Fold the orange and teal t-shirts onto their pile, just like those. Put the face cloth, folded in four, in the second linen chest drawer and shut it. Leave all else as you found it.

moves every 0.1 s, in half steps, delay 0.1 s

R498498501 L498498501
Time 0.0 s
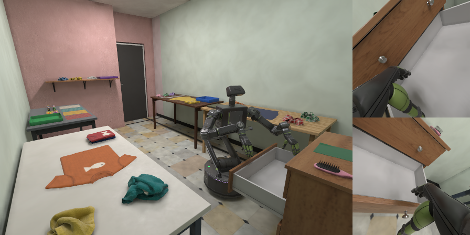C515 R644666576500600501524501403096t515488623i521606624m504606625r487607622l472604602e563635604 L740673590499600501476499597096t515512623i521394624m504394625r487393622l472396602e758658677

R498496501 L498496501
R498490501e500492500 L498488501e500492500
R498480501e500482500 L498480501e500482500
R498472501e500474500 L498472501e501474502
R500466503e500468500 L500466503e501468502
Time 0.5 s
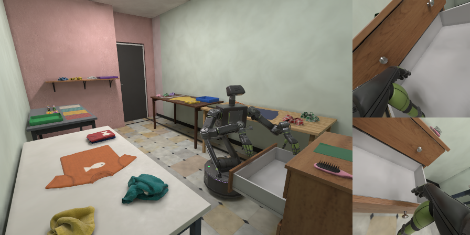C515 R644665575500600501524501403096t515488623i521606624m504606625r487607622l472604602e563634604 L740672590499600501476499597096t515512623i521394624m504394625r487393622l472396602e758656677

R500458503e500462500 L501458502e500462500
R500450500e502456499 L500450500e500456497
R500448500e502454499 L498448501e499456496
R498450501e502454499 L498450501e500456497
